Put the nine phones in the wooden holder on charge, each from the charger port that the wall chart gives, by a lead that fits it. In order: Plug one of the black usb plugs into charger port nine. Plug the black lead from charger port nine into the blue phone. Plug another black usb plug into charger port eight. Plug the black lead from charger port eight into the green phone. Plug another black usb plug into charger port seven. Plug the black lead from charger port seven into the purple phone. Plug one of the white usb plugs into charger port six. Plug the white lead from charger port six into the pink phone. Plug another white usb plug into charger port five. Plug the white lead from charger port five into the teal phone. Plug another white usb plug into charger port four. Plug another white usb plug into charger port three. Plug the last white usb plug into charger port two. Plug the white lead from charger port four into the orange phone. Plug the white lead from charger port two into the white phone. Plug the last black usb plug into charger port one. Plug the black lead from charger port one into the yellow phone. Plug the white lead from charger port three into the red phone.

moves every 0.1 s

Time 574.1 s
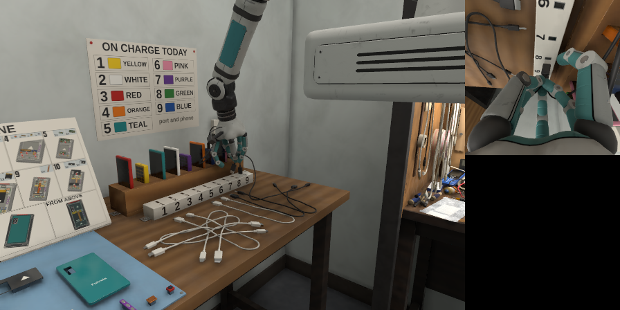C514 R501564505517596523498477597000t500495643i548484647m504506643r493509646l490499648e527426435

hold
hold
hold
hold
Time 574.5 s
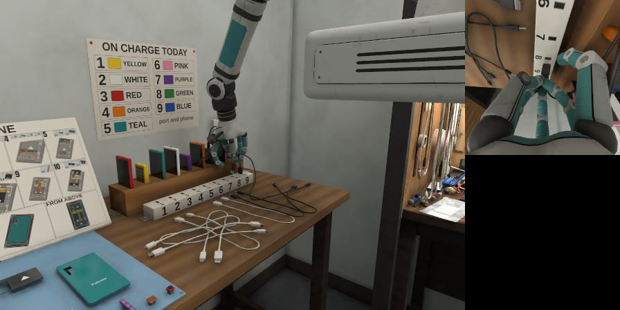C514 R501564505517596523498477597000t500495643i548484647m504506643r493509646l490499648e527426435

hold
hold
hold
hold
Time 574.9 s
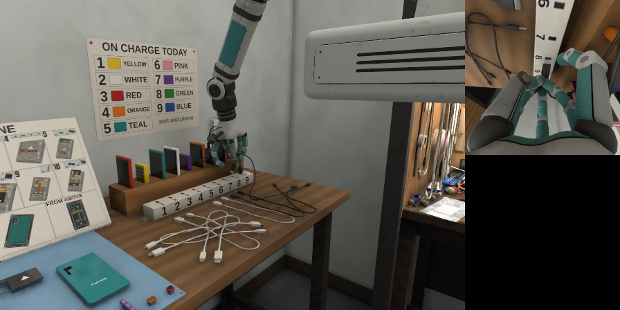C514 R501564505517596523498477597000t500495643i548484647m504506643r493509646l490499648e527426435

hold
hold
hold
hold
